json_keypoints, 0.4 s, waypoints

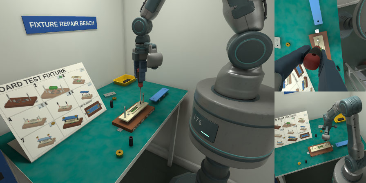R 331 -284 204, 0 0 -100, -16 99 0, 30. Base. Camera 589 408 483, -29 -85 -43, -95 32 0
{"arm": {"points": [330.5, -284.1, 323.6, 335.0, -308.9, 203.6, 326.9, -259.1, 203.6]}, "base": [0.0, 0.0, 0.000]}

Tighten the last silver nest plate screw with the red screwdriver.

{"arm": {"points": [333.8, -283.6, 321.2, 320.2, -299.6, 201.3, 347.8, -269.0, 201.2]}, "base": [-0.1, -0.1, 0.000]}
